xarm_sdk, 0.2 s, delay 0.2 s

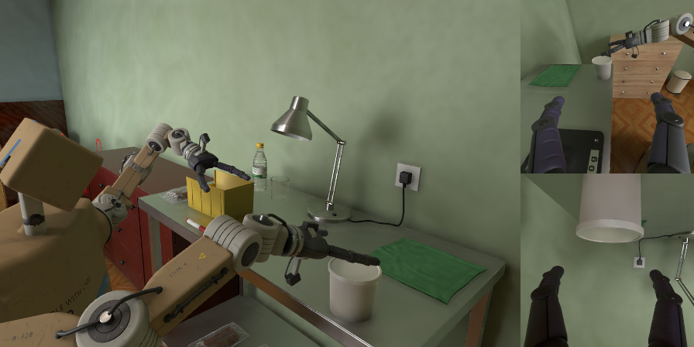R 681 67 172, 77 55 -32, -58 81 0, 126, tips 0 -74 146, 0 74 147. L 387 321 226, 71 -60 -36, -64 -76 0, 126, tips 0 75 146, 0 -74 147. Camera 544 -652 535, -6 96 -28, 100 7 1
right.set_servo_cartesian([681.3, 67.0, 172.5, 179.8, 71.5, -144.5])
right.set_gripper_position(850)
right.move_thumb(0.0, -74.4, 146.1)
right.move_index(0.0, 73.7, 146.7)
left.set_servo_cartesian([387.0, 321.4, 225.6, -179.7, -69.1, -40.4])
left.set_gripper_position(850)
left.move_thumb(0.0, 74.6, 146.0)
left.move_index(0.0, -74.1, 146.5)

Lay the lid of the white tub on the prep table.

right.set_servo_cartesian([694.2, 77.9, 152.6, 179.7, 71.5, -144.6])
right.move_index(0.0, 73.6, 146.8)
left.set_servo_cartesian([387.6, 321.5, 225.0, -179.9, -69.1, -40.2])
